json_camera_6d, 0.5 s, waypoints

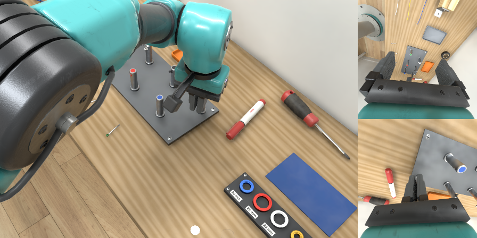R 42 -36 741, -3 60 80, -92 -33 22, 5. L -248 -393 714, -3 59 81, 68 -58 45, 94. Camera 645, 2 -59 -81
{"right": {"position": [0.042, -0.036, 0.741], "rotation": [-0.399, 0.729, -0.557, -0.917, -0.334, 0.220], "gripper": 0.005}, "left": {"position": [-0.248, -0.393, 0.714], "rotation": [-0.736, -0.560, 0.380, 0.676, -0.583, 0.450], "gripper": 0.094}}

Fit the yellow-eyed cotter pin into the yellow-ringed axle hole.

{"right": {"position": [0.042, -0.037, 0.741], "rotation": [-0.398, 0.732, -0.553, -0.917, -0.330, 0.223], "gripper": 0.024}, "left": {"position": [-0.249, -0.393, 0.715], "rotation": [-0.736, -0.560, 0.381, 0.676, -0.583, 0.451], "gripper": 0.094}}
